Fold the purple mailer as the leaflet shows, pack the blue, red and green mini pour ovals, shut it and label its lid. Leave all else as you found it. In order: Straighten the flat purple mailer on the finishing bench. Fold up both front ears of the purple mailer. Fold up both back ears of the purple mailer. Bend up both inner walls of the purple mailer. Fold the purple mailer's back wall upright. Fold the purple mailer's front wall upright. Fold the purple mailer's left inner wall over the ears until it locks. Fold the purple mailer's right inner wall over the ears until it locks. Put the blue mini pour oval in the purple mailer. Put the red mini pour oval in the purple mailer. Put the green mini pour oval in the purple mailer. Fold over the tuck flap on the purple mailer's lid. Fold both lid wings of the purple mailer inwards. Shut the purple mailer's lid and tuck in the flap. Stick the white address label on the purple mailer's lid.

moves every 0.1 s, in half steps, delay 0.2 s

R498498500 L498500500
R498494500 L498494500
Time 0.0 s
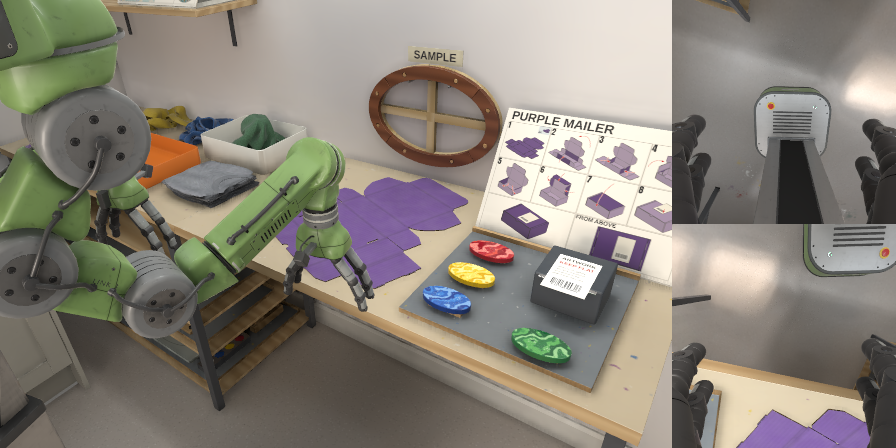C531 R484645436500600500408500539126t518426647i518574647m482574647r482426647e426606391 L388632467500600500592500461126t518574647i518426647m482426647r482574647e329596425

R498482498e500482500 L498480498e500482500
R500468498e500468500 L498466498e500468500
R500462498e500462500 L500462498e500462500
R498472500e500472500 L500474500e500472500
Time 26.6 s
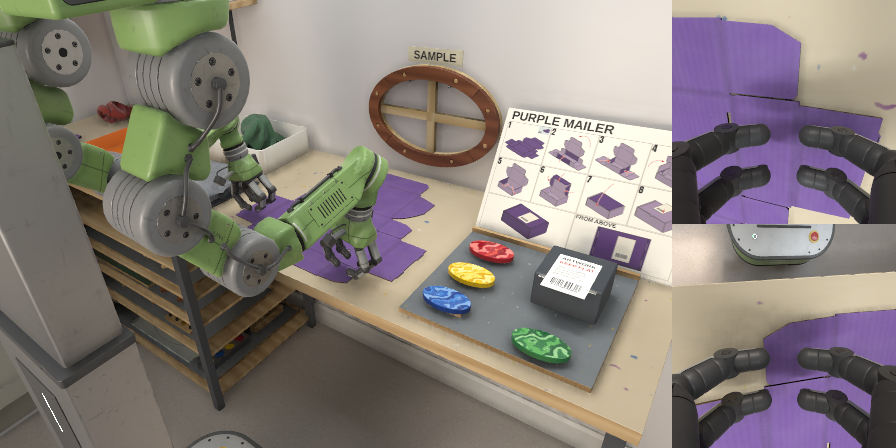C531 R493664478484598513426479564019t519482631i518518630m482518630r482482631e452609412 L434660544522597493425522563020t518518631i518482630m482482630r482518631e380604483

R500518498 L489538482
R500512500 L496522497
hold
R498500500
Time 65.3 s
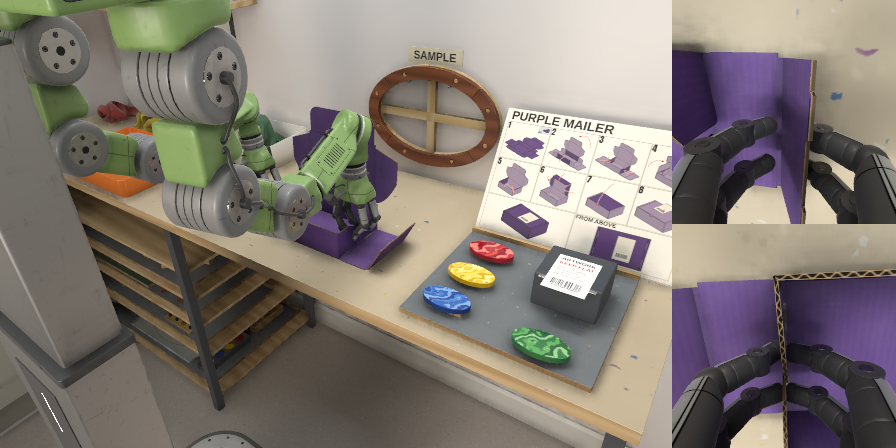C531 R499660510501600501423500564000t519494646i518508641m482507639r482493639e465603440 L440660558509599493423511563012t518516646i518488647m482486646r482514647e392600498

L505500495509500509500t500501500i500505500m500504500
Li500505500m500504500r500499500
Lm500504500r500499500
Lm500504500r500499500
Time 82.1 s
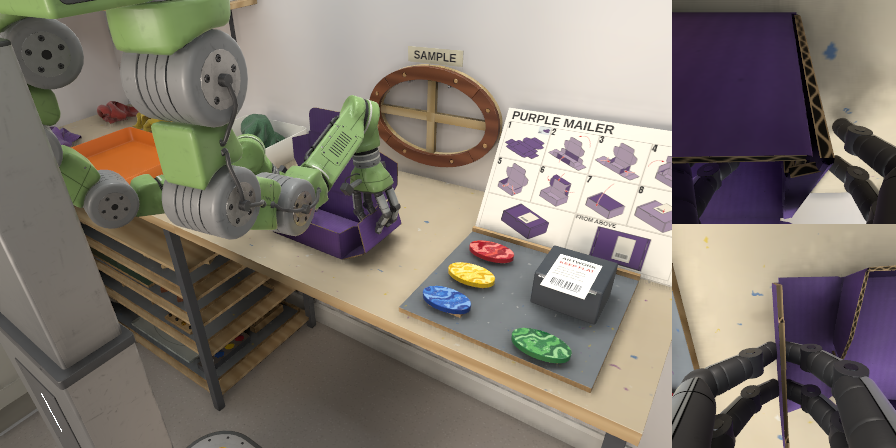C531 R511650501514598489424518563000t519490644i518503645m482503644r482490645e467601441 L461662547533583544423497564079t518548647i518453647m482452647r482547646e377610474

R458476536
R458482536
R460488534t500515493i500473482m500474483r500530483e491492521
R467496529
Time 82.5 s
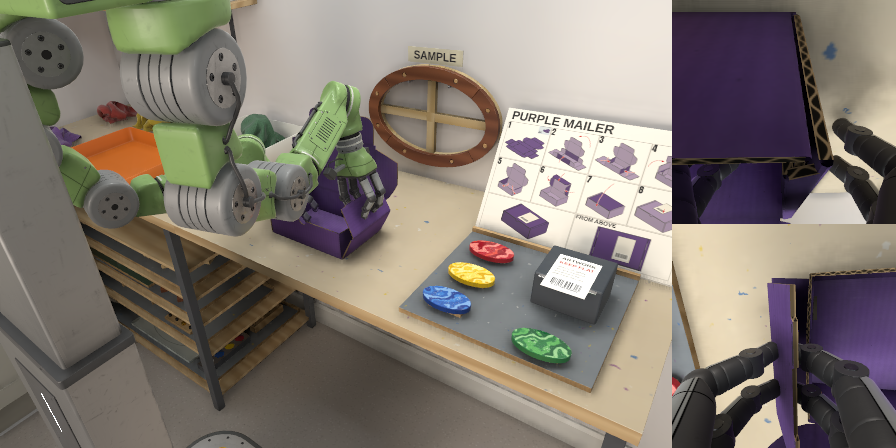C531 R503644508517598487425522562000t519490644i518503645m482504645r482491645e465597446 L461662547533583544423497564080t518548647i518452646m482452647r482547646e377610474

R476502523
R486504514
R495504507 Li500491501
R497502506i500472481m500473482
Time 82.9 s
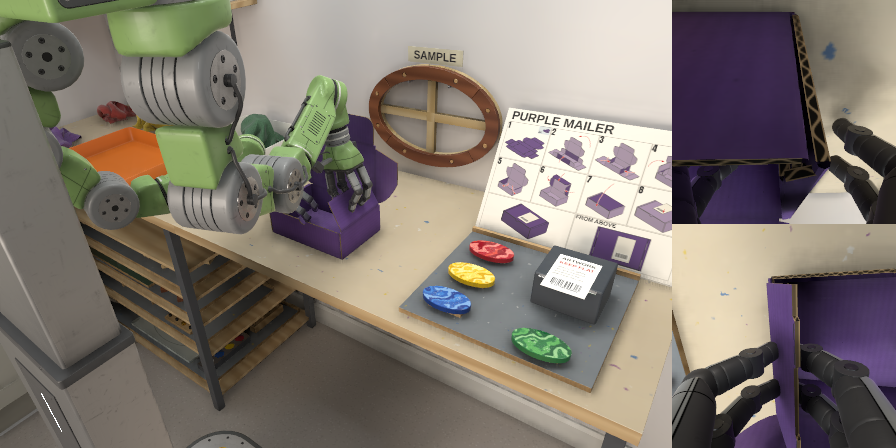C531 R497642512517598486425522562000t519490644i518503645m482504645r482490645e463595449 L460662547533583545423497564081t518548647i518452646m482452647r482547646e377611474

hold
Rt500511495i500478486m500479487r500523488 Li500490502
Rt500504498i500492496m500492496r500509497
R497500506t500499500i500501500m500501500r500500501
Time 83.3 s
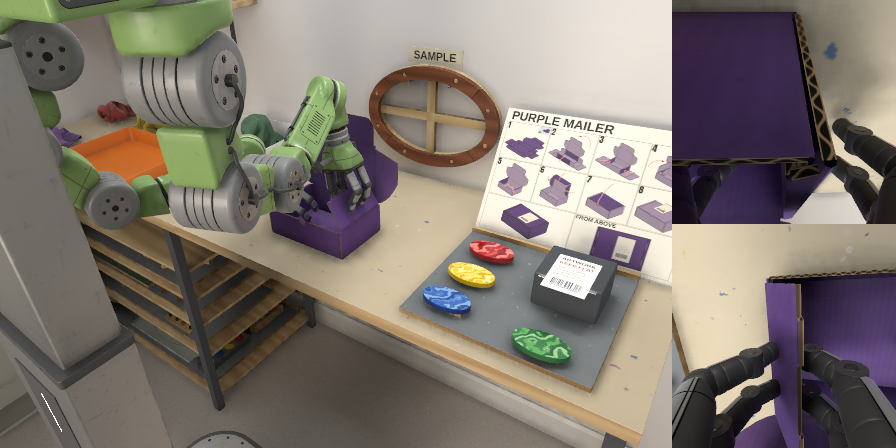C531 R497642513517598486425522562000t519490644i518503645m482504645r482490645e463595450 L461662547533583545423496564080t518548647i518452646m482452647r482547646e377611474

R499496504t500499500i500501500m500501500r500499500 Li500489501
R502486502503498505500t500498500i500501499m500501499r500498500
R509466495510498514500t500498500i500501499m500501499r500499499
R516446488519500523500t500494500i500507499m500507499r500495499
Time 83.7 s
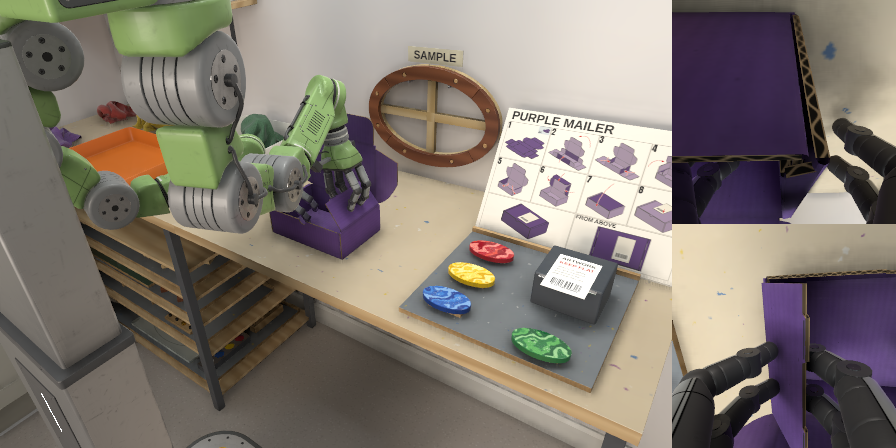C531 R496642513517598487425521562002t519488645i518506646m482507646r482488646e463595450 L460662547533583544423497564080t518548647i518452647m482452647r482547646e377611474

R525440482524500530500t500487501i500519500m500517501r500488500
R532446475525500532500t500482502i500522501m500521502r500482501 Li500491501
R543460468525500532500t500487502i500517501r500487501
R550476461524500532500t500495500m500509500
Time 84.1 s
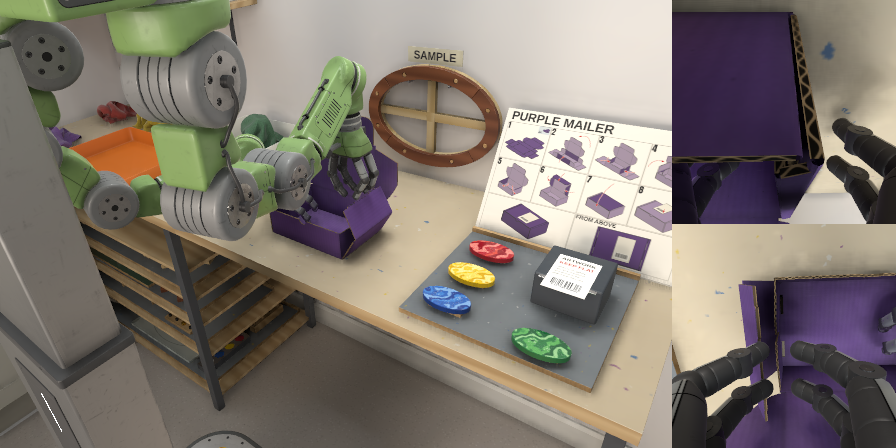C531 R499631511501600501422500563024t519478645i518518646m482517646r482479646e466592445 L460662547533583544423497564081t518548647i518451647m482452647r482547646e377611474

R555492458524500532500t500501500r500498500
R557504456525500532500t500501500
R555518458525500532500m500501500
R550532461525500532500
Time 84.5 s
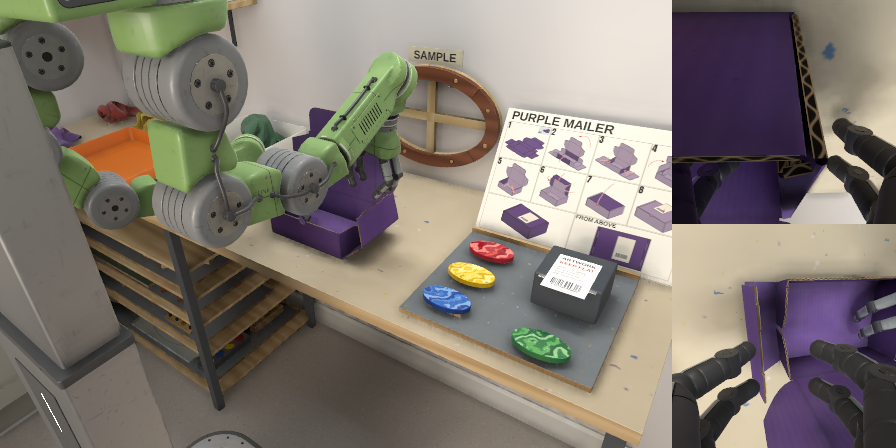C531 R509627503478596519426471561044t519470646i518530646m482530646r482470647e473589438 L460662547533583544423497564080t518548647i518452647m482452647r482547646e377611474

R543546468524500530500
R534556475524500530500
R525564482524500530500 Li500490500
R518568487526500530500
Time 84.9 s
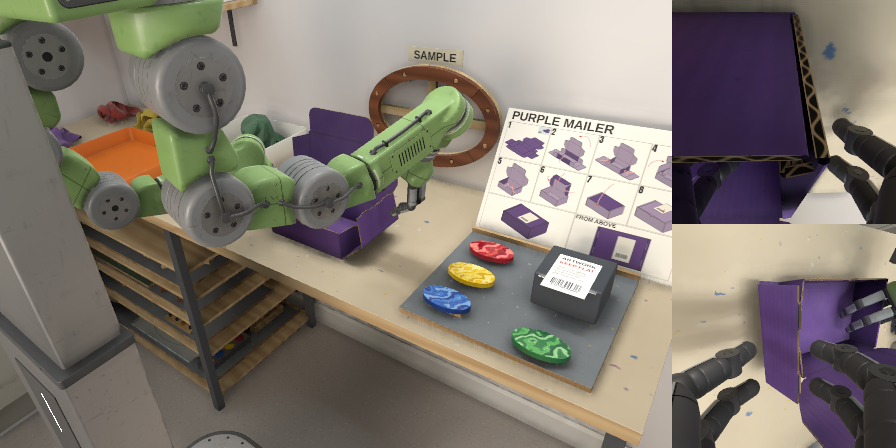C531 R518635495455581537437442551044t519470646i518530646m482530646r482470647e483592431 L461662547533583544423497564080t518548647i518452647m482452647r482547646e377611474

R509570495526500530500
R497568504526502530500
R486564514524502530500
R476556523522502526500
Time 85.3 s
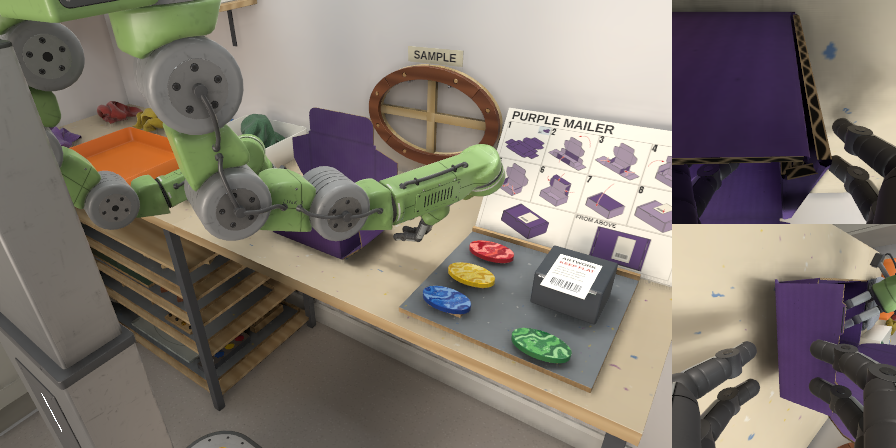C531 R520648494438561550452421538044t519470646i518530646m482530646r482470647e491597429 L461662547533583544423497564080t518548647i518452646m482452647r482547646e377611474

R469530532514500516500
R466504537
R467486542498502498500
R467484542497504493500
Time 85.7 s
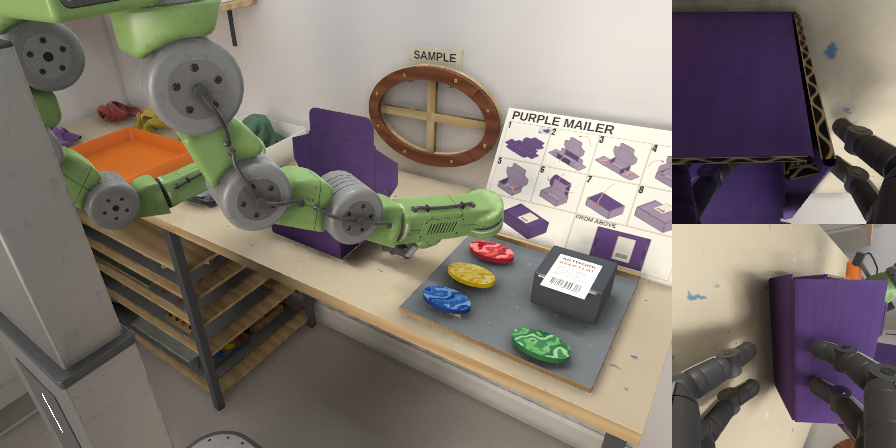C531 R515655499431547556464412529044t519470646i518530646m482530646r482470647e494599431 L461662547533583544423496564080t518548647i518452646m482452647r482547646e377611474

R472482538491506482500
R477480535486508474500
R477480531486510470500
R475486529486512470500 Li500490502
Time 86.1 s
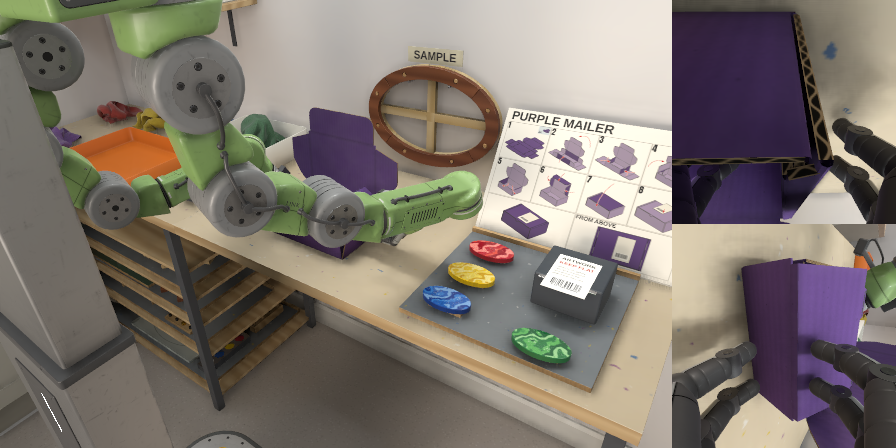C531 R509651507437555555457417535045t519470646i518530646m482530646r482470647e487601432 L461662547533583544423496564080t518548647i518452646m482452647r482547646e377611474

R476492527488514470500
R480496523491514468500i500500501
R483502518493512467500
R488506514493512467500 Li500489501
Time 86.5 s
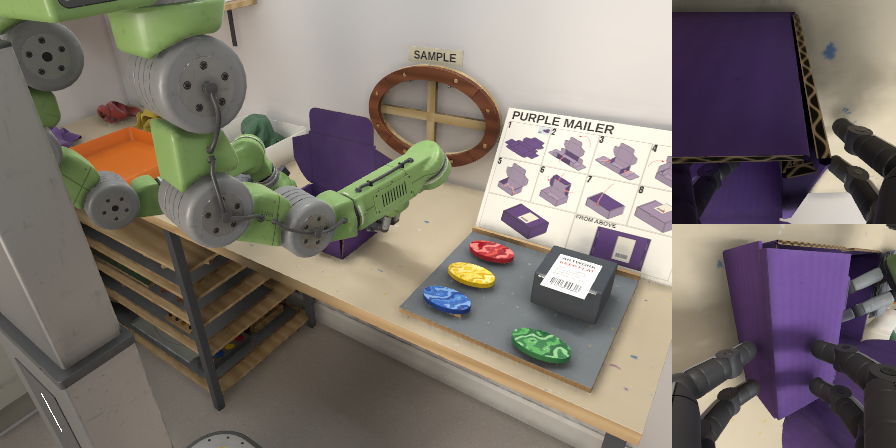C531 R505649513456572554444431546045t519470646i518530646m482530646r482470647e475603430 L461662547533583544423497564080t518548647i518452647m482452647r482547646e377611474

R490510513495512467500
R492512511495512467500
R493514509495510467500
R495512507497510467500i500499499
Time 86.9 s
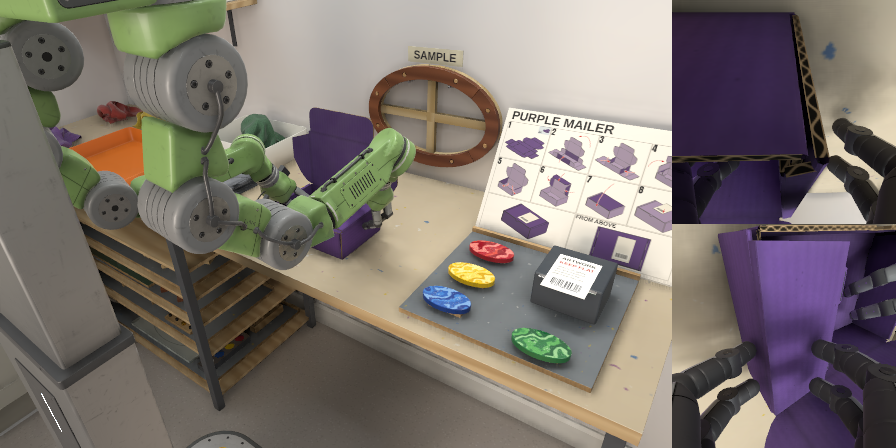C531 R503650515480582553433449554046t519470646i518531647m482530646r482470647e465606426 L460662547533583544423497564080t518548647i518452647m482452647r482547646e377611474

R499508506499506480500 Li500490500
R501504504499502492500
hold
hold
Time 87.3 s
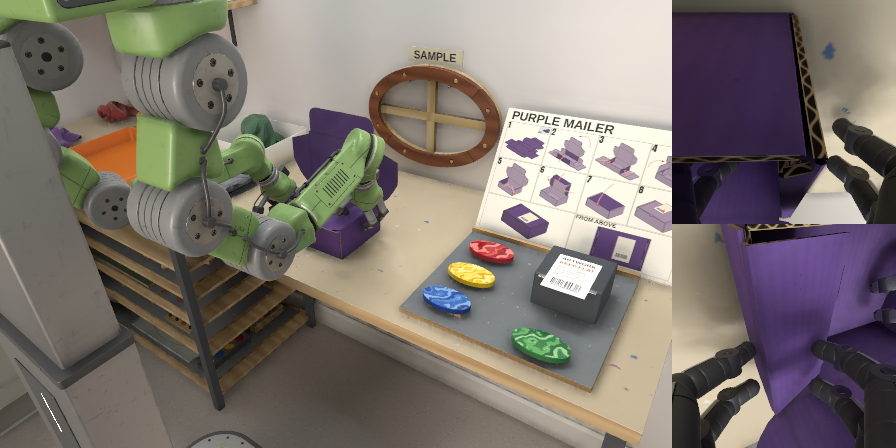C531 R502652516498585552428462559046t519469646i518531647m482530646r482470647e459609422 L460662547533583545423497564081t518548647i518452647m482452647r482547646e377611474

R504508503502504486500m500497500r500503500
R504512503502506472500i500500501m500495500r500505500
R502516500505506466500
R502516500507506467500m500495500r500505500
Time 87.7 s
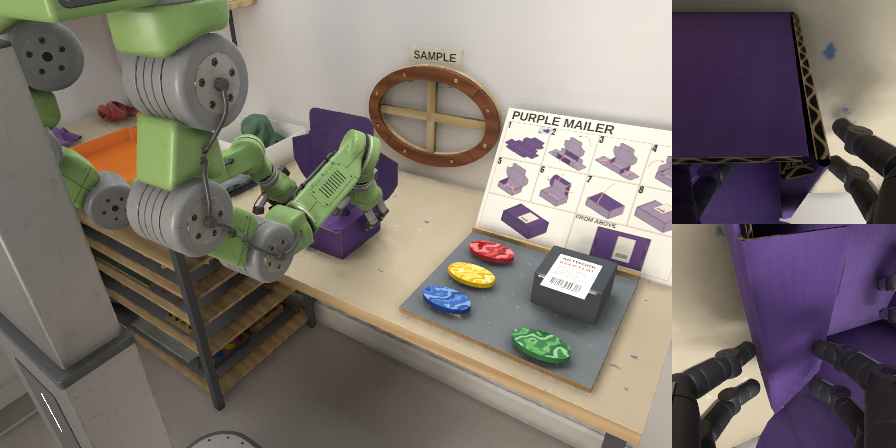C531 R503652516504585553427467559046t519469646i518531646m482529646r482471647e458609421 L461662547533583544423497564080t518548647i518452646m482452647r482547646e377611474

R502516498511508467500i500499499m500495500r500505500
R502514498513508466500t500502500i500496499m500498500r500503500
R501516496515506466500t500506499i500489498m500493498r500508498
R501518494515504468500i500489498
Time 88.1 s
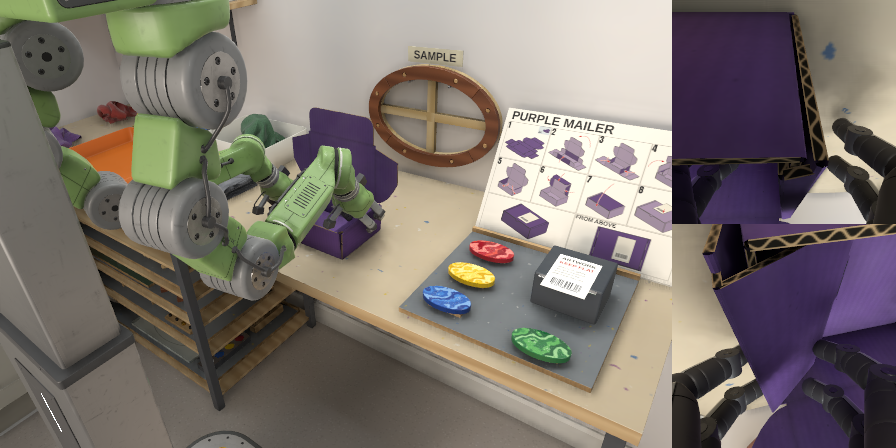C531 R503655516526578557424481562047t519470646i518532647m482523646r482476647e452612414 L460662547533583545423497564081t518548647i518451646m482452647r482547646e377611474

R505518491513504468500t500506499i500488498m500493498r500507498
R510516487509504467500t500505499i500488498m500494499r500506498
R507512491505502479500t500506499i500487498m500494499r500507498 Li500491501
Rt500506499i500486497m500493498r500507498
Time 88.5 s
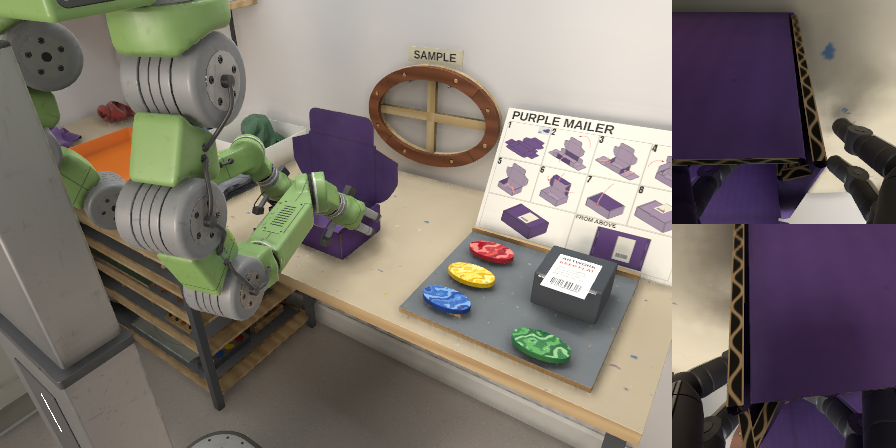C531 R504657515545564563422493563034t519477645i518527646m482516644r482484645e448615406 L460662547533583545423497564081t518548647i518451646m482452647r482547646e377611474

Rt500505499i500486497m500493498r500507499 Li500493501
Rt500504499i500486496m500493498r500508498 Li500494501
R507506497498500500500t500496502i500496501m500510503r500491503 Li500495501
Ri500501501m500507503r500495503 Li500496501
